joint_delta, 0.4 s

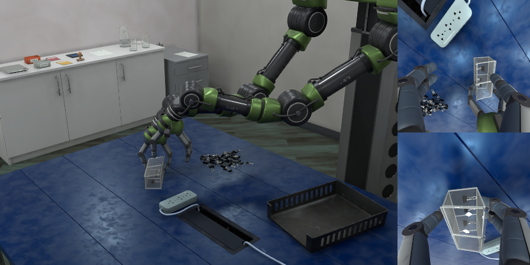R joints -2 36 64 -12 -59 -145, 762 -198 33, 10 17 -98, -89 45 -1, 52, tips 0 -34 145, 12 35 147, -12 36 147. L joints -21 49 57 11 -66 165, 754 -55 136, 2 -2 -100, 81 -58 3, 99, tips 0 59 146, 12 -58 147, -12 -58 147. Torso joints 445. Camera 1260 1281 817, -38 -84 -39, -91 42 -2

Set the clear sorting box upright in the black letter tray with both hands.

R456391677420401616486t500515497i500488498m500489498 L473514432492555508501t500501500i500500500m500500500
